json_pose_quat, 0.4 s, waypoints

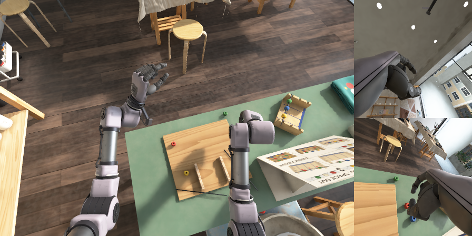R 518 -287 100, 0 0 -100, 95 -32 0, 5, tips 15 32 108, 22 60 110, 5 44 74, -11 40 66, -27 38 59. L 622 45 344, 65 -76 9, -6 -17 -98, 23, tips 15 -20 124, 23 -73 126, 5 -44 74, -11 -40 66, -27 -38 59. Base. Head 0 65. Camera 221 0 806, 43 0 -90, 0 -100 0
{"right": {"position": [0.518, -0.287, 0.100], "rotation": [0.001, 0.812, 0.583, 0.001], "gripper": 0.005, "thumb": [0.015, 0.032, 0.108], "index": [0.022, 0.060, 0.110], "middle": [0.005, 0.044, 0.074], "ring": [-0.011, 0.040, 0.066], "little": [-0.027, 0.038, 0.059]}, "left": {"position": [0.622, 0.045, 0.344], "rotation": [0.203, -0.280, 0.613, -0.710], "gripper": 0.023, "thumb": [0.015, -0.020, 0.124], "index": [0.023, -0.073, 0.126], "middle": [0.005, -0.044, 0.074], "ring": [-0.011, -0.040, 0.066], "little": [-0.027, -0.038, 0.059]}, "base": [0.000, 0.000, 0.000], "head": [0.000, 1.128]}

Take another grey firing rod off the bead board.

{"right": {"position": [0.517, -0.287, 0.100], "thumb": [0.016, 0.032, 0.108], "index": [0.022, 0.061, 0.110]}, "left": {"position": [0.622, 0.046, 0.344], "rotation": [0.203, -0.281, 0.614, -0.710], "gripper": 0.024, "thumb": [0.014, -0.020, 0.124], "middle": [0.005, -0.043, 0.074]}, "base": [-0.079, 0.082, -0.088]}
